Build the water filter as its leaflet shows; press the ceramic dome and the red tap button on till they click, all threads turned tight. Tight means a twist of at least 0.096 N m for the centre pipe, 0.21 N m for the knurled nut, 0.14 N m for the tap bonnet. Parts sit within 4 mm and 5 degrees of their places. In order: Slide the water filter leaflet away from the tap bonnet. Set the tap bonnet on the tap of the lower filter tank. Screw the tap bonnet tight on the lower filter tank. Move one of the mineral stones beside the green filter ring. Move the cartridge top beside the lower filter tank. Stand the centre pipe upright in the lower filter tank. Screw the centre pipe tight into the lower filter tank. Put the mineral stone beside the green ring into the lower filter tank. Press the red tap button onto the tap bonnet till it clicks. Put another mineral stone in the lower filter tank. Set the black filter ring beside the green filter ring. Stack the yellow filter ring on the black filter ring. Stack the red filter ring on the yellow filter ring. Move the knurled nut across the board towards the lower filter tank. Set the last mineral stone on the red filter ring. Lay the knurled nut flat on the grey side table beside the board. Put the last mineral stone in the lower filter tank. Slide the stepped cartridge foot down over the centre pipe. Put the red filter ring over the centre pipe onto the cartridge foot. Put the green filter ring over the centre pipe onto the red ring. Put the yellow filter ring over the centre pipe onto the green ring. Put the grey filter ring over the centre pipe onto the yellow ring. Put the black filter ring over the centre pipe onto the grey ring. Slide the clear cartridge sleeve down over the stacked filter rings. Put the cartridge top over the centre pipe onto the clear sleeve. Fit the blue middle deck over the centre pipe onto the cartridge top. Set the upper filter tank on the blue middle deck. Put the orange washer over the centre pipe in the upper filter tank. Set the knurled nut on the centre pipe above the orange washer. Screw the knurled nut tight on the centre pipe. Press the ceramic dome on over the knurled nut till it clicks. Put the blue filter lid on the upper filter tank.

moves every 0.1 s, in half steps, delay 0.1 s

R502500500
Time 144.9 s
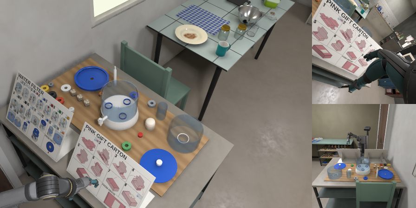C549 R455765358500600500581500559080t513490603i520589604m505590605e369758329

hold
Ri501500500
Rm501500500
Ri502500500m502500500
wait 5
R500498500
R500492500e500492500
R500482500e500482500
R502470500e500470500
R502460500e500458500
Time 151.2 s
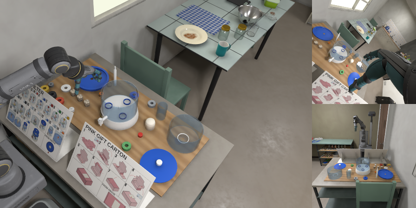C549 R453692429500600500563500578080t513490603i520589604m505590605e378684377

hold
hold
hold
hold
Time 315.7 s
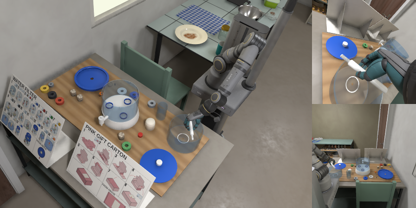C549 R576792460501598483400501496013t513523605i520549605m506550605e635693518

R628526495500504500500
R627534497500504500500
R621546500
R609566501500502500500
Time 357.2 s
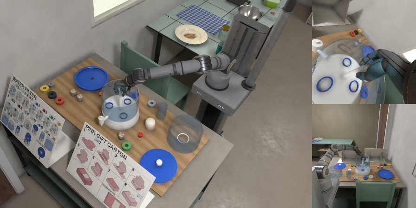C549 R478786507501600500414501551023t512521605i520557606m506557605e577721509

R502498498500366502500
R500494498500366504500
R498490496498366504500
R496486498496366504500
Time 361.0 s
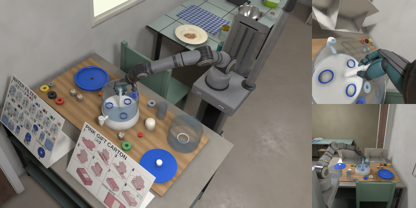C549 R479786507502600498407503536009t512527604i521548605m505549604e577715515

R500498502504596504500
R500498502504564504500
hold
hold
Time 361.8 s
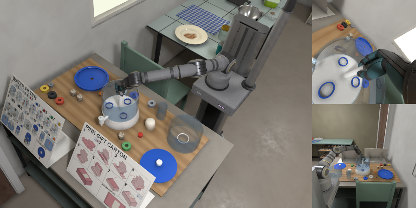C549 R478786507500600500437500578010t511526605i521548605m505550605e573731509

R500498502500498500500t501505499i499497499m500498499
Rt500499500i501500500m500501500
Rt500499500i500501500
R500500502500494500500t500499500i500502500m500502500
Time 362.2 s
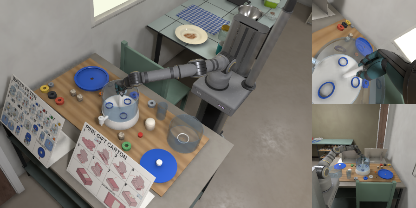C549 R478786508500600500437500578012t512525605i521549606m505550605e573731509

R500500500500474500500t500498500i500503500m500503500
R500500500500450500500t500495499i500508499m500506500
R500500500500418500500t501495499m500506500
R502500500500394500500t501498500i499506500
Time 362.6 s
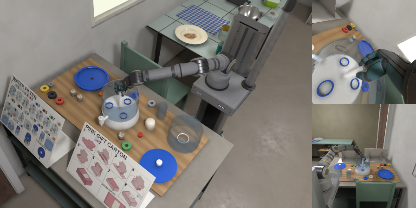C549 R478786508500600500426500567021t512521605i521554605m505555605e575728508

R502502500500378500500
R504502500500370500500
R502500498500366500500
R500494496498366502500
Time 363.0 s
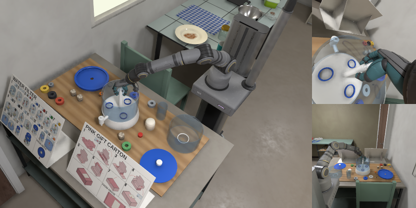C549 R479788508502600500401502510025t512520605i520558605m505558605e577713516

R498490496498366502500
R496486496496366504500
R496486498494366503500
R494488501494368503500
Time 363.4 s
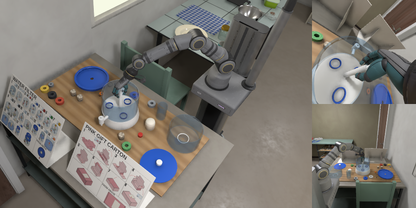C549 R479788507501600503418503442025t512520605i520559605m505558605e570710539

R496490504494384501500
R499494506496406500500
R501498506496438500500
hold
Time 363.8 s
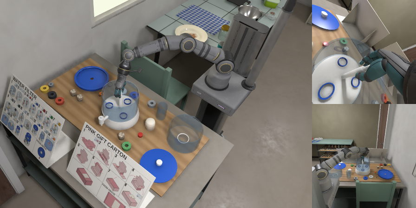C549 R479786507500600501466501406025t512520605i520559605m505558605e561724549

hold
hold
hold
R500500500
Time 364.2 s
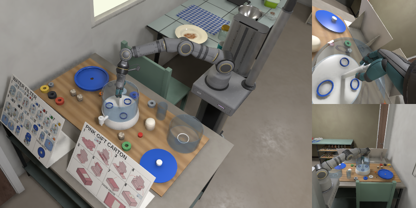C549 R479786507500600500475500403025t512520605i520559605m505558605e559729548

Rt500505500i500497500m501498501
Rt500507500i500494500m501496501
Rm500495500
Rt500506500i500494500m500494500
Rt500500499i500494500m500494500
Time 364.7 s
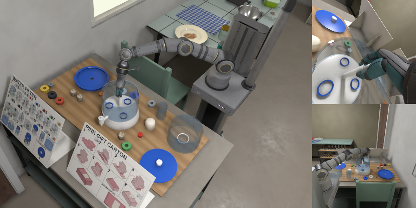C549 R479786507500600500475500403017t512525605i520554606m506554606e559730548

Ri500494500m500494500
Rt501505499i499498499m500498499
Rt501513497i499497498m500497498
Rt502520495i498495498m499495497
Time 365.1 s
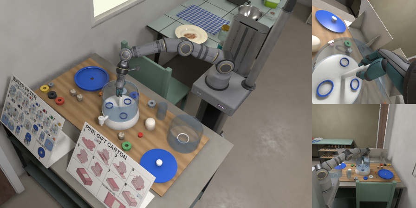C549 R479786507500600500475500403012t512525605i520549606m506550606e559730548

Rt502520493i499493497m499493496
R500498498500504500500t502518494
R500500496500526500500i499492497m500492496
R500498498500552500500
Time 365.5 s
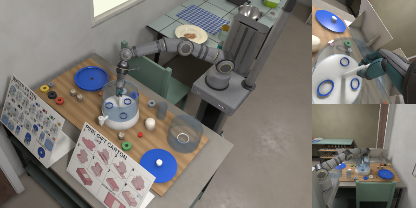C549 R479786507500600500474500403010t512527605i521550605m505550605e559729549

R500498496500584500500
R500500498500608500500e556398465
R500502498502624500500
R500502500500632500500
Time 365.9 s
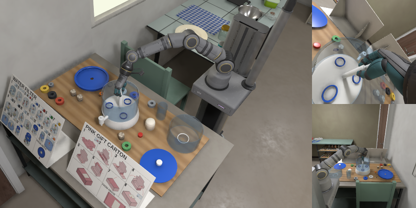C549 R479786507500600501437501423010t512527605i521549605m505550605e564718549

R498502502500636500500
R498502502500636502500
R496500502500636502500
R496498502500636504500
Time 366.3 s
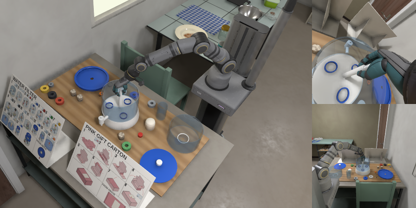C549 R479787507502600500402502483010t511527604i521549605m505551605e573709531

R496498502502636504500
R496496500504632504500
R496498500504618504500
R498498500504596504500
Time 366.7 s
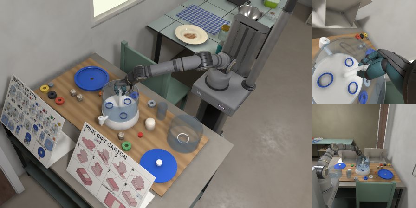C549 R479786507502600499414503551010t512527605i521549605m505550605e577720511

R498498502502564504500
hold
Rt504518494
hold
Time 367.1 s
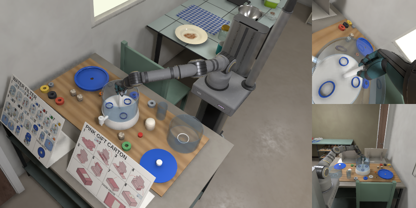C549 R478786507500600499436501577010t511527605i521549605m505550605e573731509

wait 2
Rt502509498i499497499m500496499
R498498502500498500500t499500500i500499500m500499500
Rt500499500i500501500m500501500
R500500502500494500500t500499500i500502500m500502500
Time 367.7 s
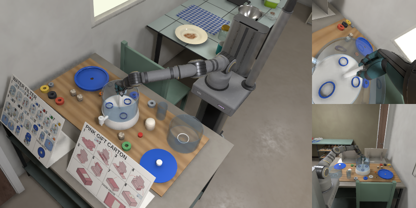C549 R478786507500600500437501578011t512526605i521549605m505551605e572731509

R500500500500474500500t500499500i500503500m500503500
R500500500500448500500t500498500i500503500m500503500
R500500500500418500500t501495499i500506500m500505500
R502500500500394500500i499506500
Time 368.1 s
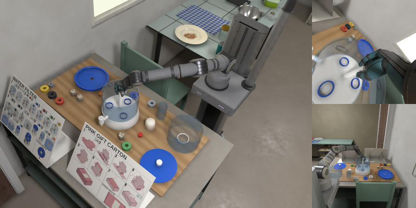C549 R478786507501600499429501570017t511523605i521552605m505553605e574728508

R502502500500378500500t501498499m500503500
R502502500500370500500
R502500498500368502500m500501500
R500496498498366502500
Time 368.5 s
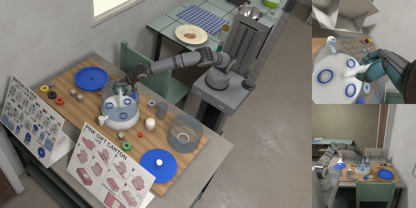C549 R479787508502600500402502518025t512520604i520558605m505557605e577714516

R500490496498366504500
R496486498496366504500
R496484498494366503500
R494488501494370503500
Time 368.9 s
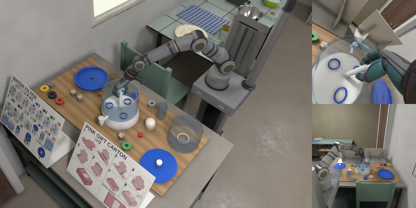C549 R479788507502600502414503450025t512520604i520558605m506558605e570710539

R496492502494384501500
R499496506494406501500
R501498506496438500500
hold
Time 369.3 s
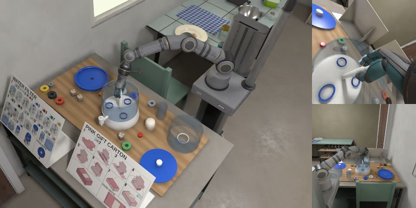C549 R478786506500600501461501408025t512520604i520558605m506558605e561724548

hold
hold
hold
hold
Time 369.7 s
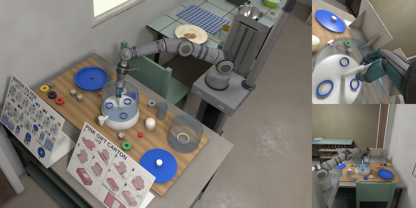C549 R479786507499600500475500403025t512520604i520558605m506558605e559730548

Rt500502500i500498500m500497500
Rt500504500i500496500m500495500
Ri500496500m500495500
Rt500503500i500496500m500494499
Rt500503500i500496500m500494499
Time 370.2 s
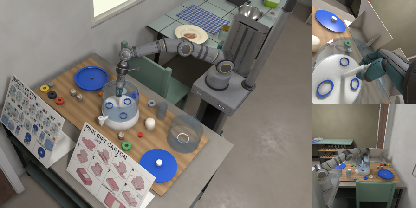C549 R479786507500600500475500403018t512523604i520554605m505553605e559730548

Rt500503500i500496500m500495500
Rt500498500i500495500m500501500
Rt500498500i500495500m500501500
Rt500503499i500499499m500498499
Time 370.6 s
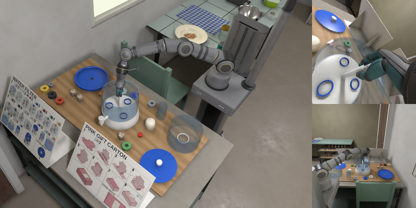C549 R479786507500600500475500403014t512523604i520550606m506551605e559730548

Rt501509498i499497498m500494498
R500500500500504500500t501510498
R500500500500524500500t501510498i499495499m499494498
R500500500500552498500t501511498
R500500500502584498500i499495498
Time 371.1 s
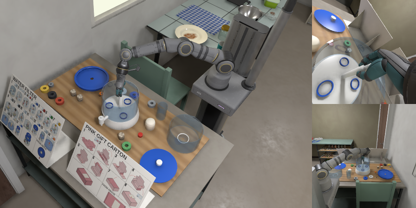C549 R478786507500600500472500404012t513525604i520550605m506549605e559728548

R500500500502608500500
R500502500502624500500t501511497
R500502502500630500500
R500504504500634500500t502513496i499495499m500494498
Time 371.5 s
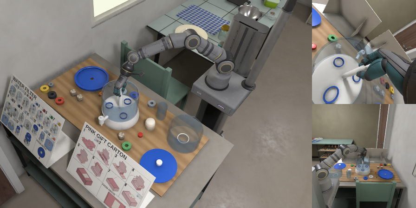C549 R478786507501600501436501423011t512525605i520549605m505549605e566714546

R500502504500634502500t503514495i499494498m500493497
R498502502500634502500t503514495i499493498m500492496
R498500502502634504500i498492497m500491496
R498498500502634504500t502513496
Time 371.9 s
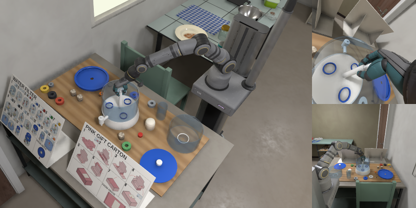C549 R479787508502600499400502492010t512527604i521550605m505549605e575710525

R498496498504632504500
R500496498504616504500
R500498498504594502500
R502498498504562502500
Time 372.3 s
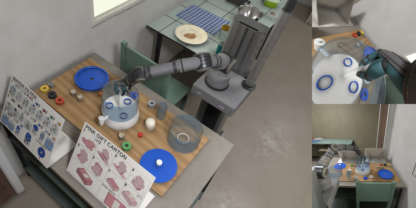C549 R478787508501600498419502558011t512525604i520549605m506548605e576723509

Rt503516495i499494498
hold
hold
hold
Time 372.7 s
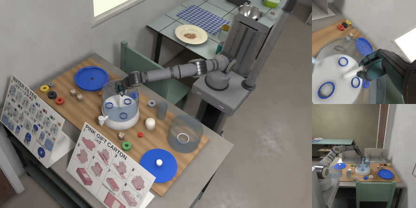C549 R478787508500600499437500578011t512525604i520549605m506548605e573731509

hold
Rt501508498i499497499m500496498
R500500500500498500500t500499500i500499500m500499500
Ri500501500m500501500
R500500500500494500500t500498500i500502500m500502500
R500500500500474500500t500498500i500502500m500503500
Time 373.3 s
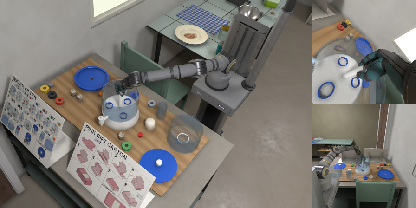C549 R478787508500600500437500578013t512524604i520550605m506549606e573731509

R500500500500448500500t500498500i500503500m500503500
R500500502500418500500t501496500i500506500m500508499
R502500500500394500500t501498500i500506500
R502502502500378498500m500505500
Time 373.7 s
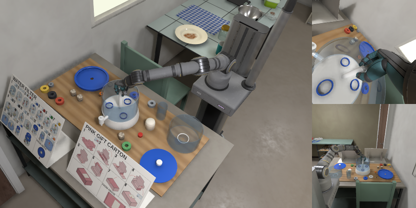C549 R478787508500600500422500562020t512521604i520553605m506554605e576725508

R502502500500370500500
R502498498500368500500
R500494496498366502500
R498490496498366502500
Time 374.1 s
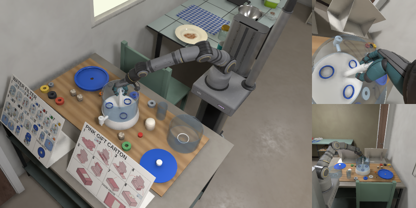C549 R479788508502600500400502501025t512520604i520558605m506559605e576711522

R496486496496366504500
R494486499494366503500
R494486501494368503500
R496490502494384501500
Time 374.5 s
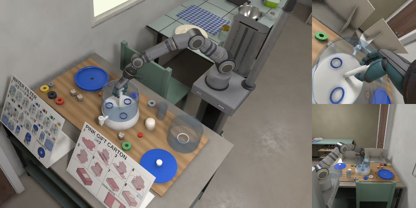C549 R479787507501600503424503435025t512520604i520558605m506559605e567712544

R498496504494406501500
R501500506496438500500
hold
hold
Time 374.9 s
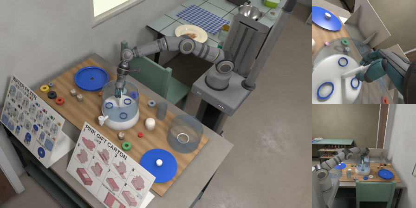C549 R478786507500600500469500405025t512520604i520558605m506559605e559727549

hold
hold
hold
Rt500503500i500498500m500497500
Rt500505500i500496500m500495500
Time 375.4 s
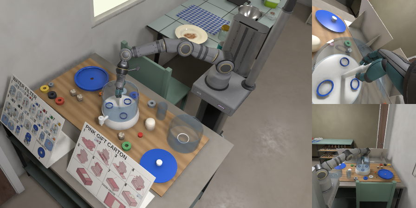C549 R479786507500600500475500403025t512520604i520558605m506559605e558730548

Ri500496500m500495500
Rt500504500i500496500m500495500
Rt500504500i500495500m500495500
Rt500499500m500495500
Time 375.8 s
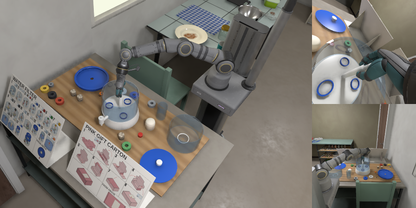C549 R479787507500600500475500403016t512524604i520553605m506553605e558730548

Ri500495500m500494500
Rt501504499i499499500m499498499
Rt501511498i499498499m499497498
Rt502515496i499496498m499496497
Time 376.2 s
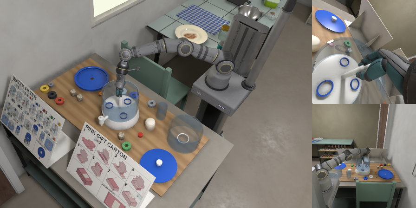C549 R479786507500600500475500403013t512524604i520550606m506549606e558730548

R500498500500504500500t501513496
R500498498500524500500i499494498m500494497
R500498498500552500500
R500498498500584500500t501512497
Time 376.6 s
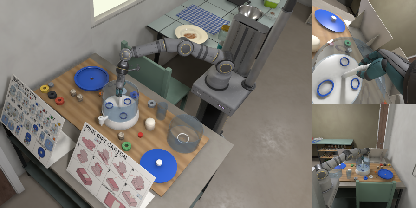C549 R479787507500600500472500404011t513526604i520550605m505550605e559729549

R500500500500610500500t501514496e557394467
R500502500502624500500t502516495i499494498m500494498
R500502502502632500500t503517494m500493497
R500502502500634500500
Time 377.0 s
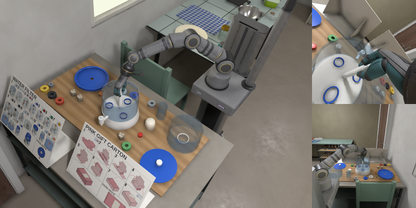C549 R479787507501600501430501429010t511526604i520549605m505550605e566714546

R500502502500634502500i498494498
R498500502500634502500
R498498502502634502500
R498498500502636504500
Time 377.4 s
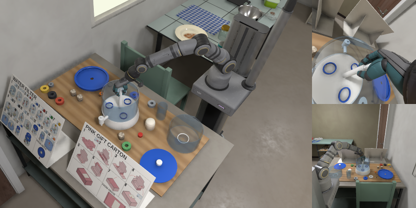C549 R479787507502600500401502483010t512527604i520550605m506551605e575710525

R498496500504632504500
R498498500504618504500
R500498500504596504500
R500498500504564502500
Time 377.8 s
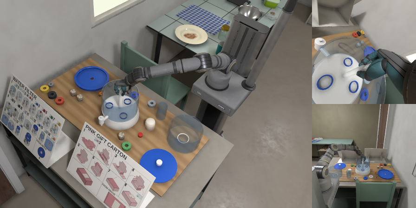C549 R478787508501600499418502558011t512526604i520550605m506550605e576723509

hold
hold
hold
hold
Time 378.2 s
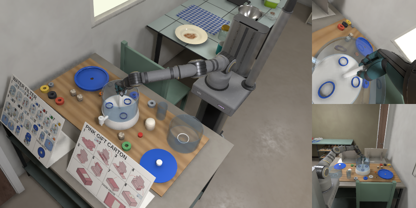C549 R479787507500600500437500578011t512526604i520549605m506550605e573731509

R500498500500500500500
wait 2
R500498500500498500500t502512496i499495498m499494497
Rt501504499i500498499m500498499
Rt500499500i500501500m500501500
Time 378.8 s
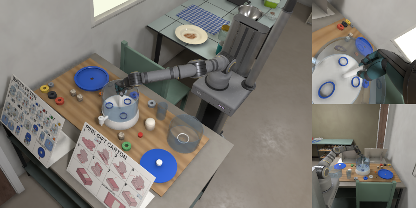C549 R479787507500600500437500578011t512526604i520549605m506550605e573731509

R500498500500494500500t500499500i500501500
R500500500500474500500t500498500i500502500m500502500
R500500500500450500500t500498500i500503500m500503500
R500500500500418500500t500495500i500506500m500507500
